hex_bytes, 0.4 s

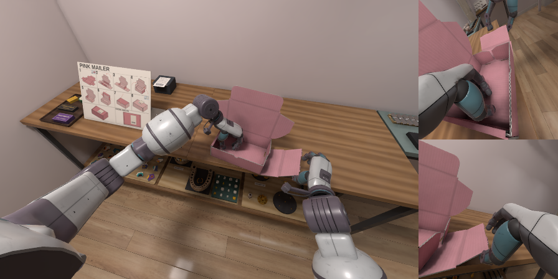R 363 553 339, 9 82 56, 59 -49 64, 61, tips 21 17 153, 30 98 154, 6 98 154. L 98 613 496, -2 100 -1, -100 -2 -7, 28, tips 22 -34 153, 30 -80 154, 6 -83 154. Base. Head 14 49. Camera 636, 0 75 66, 100 0 0

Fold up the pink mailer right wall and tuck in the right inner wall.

A60880767CD29E286D80E800800800800800800800800800800800800800800800B4080080080080B7E5808800800800800800800800800
